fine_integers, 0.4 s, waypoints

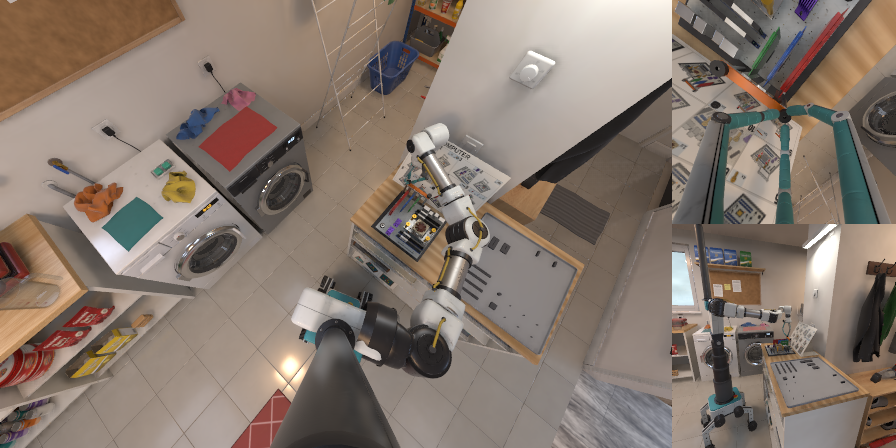R 713 -99 129, 0 0 -100, 19 98 0, 19, tips 0 -15 198, 15 2 198, -14 10 199. Base. Camera 38 15 1064, 33 14 -93, 37 -93 0
71256,-9908,12892,-3074,-31262,-7,1898,0,-1465,19810,1523,243,19843,-1432,1022,19890,0,0,0

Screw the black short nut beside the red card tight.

71256,-9908,13292,-3272,-31290,-29,3268,0,-2177,19916,2058,1015,19937,-1954,1150,19980,-1,30,0
